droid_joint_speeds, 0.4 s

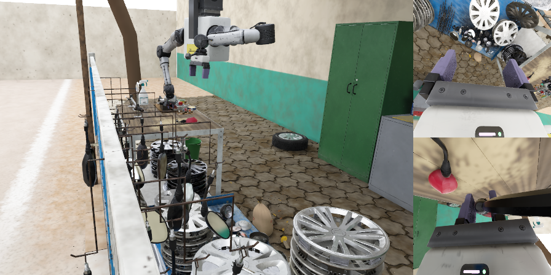R joints -17 74 -68 107 21 -58 21, -5 -500 1026, -28 -35 -89, 74 -67 3, 29. L joints 16 93 -24 136 84 -79 -128, 328 398 1396, 8 -2 -100, 11 -99 3, 94. Torso joints 741. Base. Camera 1296 1820 1584, -56 -77 -30, -81 58 2

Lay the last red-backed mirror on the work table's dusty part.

[0.09, -0.41, -0.18, -0.78, -0.02, 0.10, -0.30, 1.00, -0.01, -0.01, -0.01, 0.00, -0.02, 0.01, 0.00, 0.00, 0.005, 0.000, 0.000, 0.000]
